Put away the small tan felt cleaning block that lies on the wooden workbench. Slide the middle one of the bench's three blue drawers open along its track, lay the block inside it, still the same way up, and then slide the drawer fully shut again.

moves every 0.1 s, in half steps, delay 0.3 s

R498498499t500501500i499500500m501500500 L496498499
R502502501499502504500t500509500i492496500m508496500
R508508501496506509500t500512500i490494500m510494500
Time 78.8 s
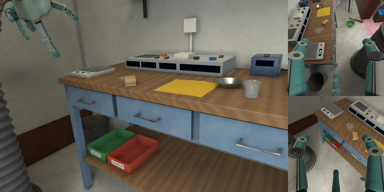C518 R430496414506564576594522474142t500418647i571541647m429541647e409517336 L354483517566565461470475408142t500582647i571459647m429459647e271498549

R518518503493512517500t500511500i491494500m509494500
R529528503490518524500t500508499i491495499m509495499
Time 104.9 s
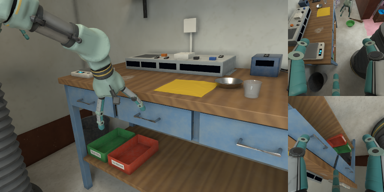C518 R475559404513589543402505519142t500418647i571541647m429540646e421474336 L354483517566565461470475408142t500582647i571459647m429459647e271498549

hold
hold
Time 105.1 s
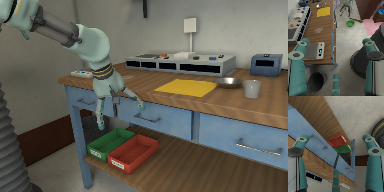C518 R475559404513589543402505519142t500418646i571541647m429540646e421474336 L354483517566565461470475408142t500582647i571459647m429459647e271498549

hold
hold
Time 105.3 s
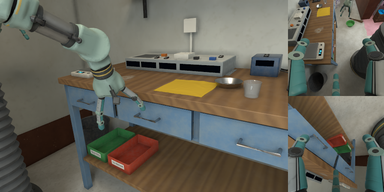C518 R475559404513589543402505519142t500418646i571541647m429540646e421474336 L354483517566565461470475408142t500582647i571459647m429459647e271498549

hold
hold
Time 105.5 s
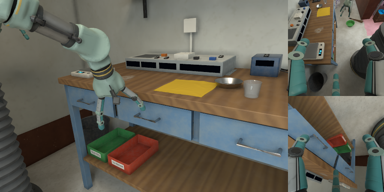C518 R475559404513589543402505519142t500418646i571541647m429540646e421474336 L354483517566565461470475408142t500582647i571459647m429459647e271498549

hold
hold
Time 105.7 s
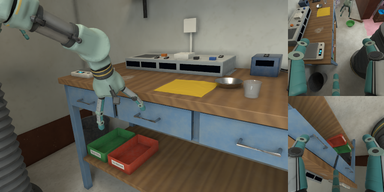C518 R475559404513589543402505519142t500418646i571541647m429540646e421474336 L354483517566565461470475408142t500582647i571459647m429459647e271498549

done
